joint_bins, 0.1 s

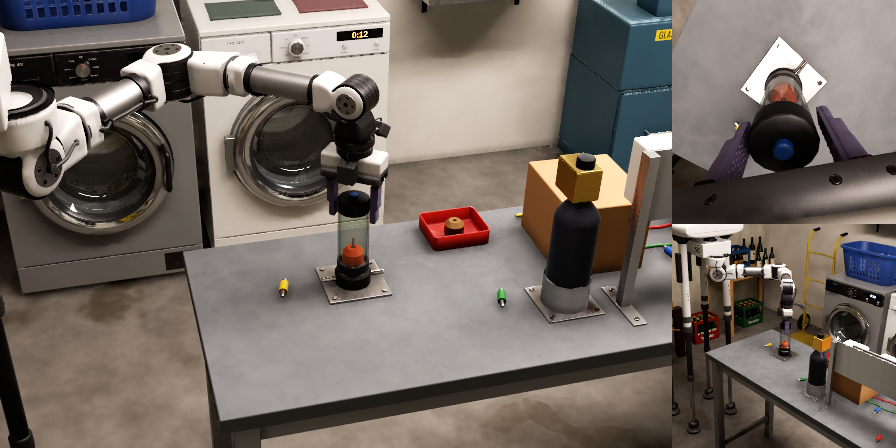R joints -50 93 88 93 87 92 -96, 786 33 158, 0 0 -100, 80 -60 0, 67. Torso joints 667. Base. Camera 389 -1380 1029, 21 83 -52, 97 -25 0

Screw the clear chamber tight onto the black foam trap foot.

128 128 128 128 128 128 128 64 128 128 128 128
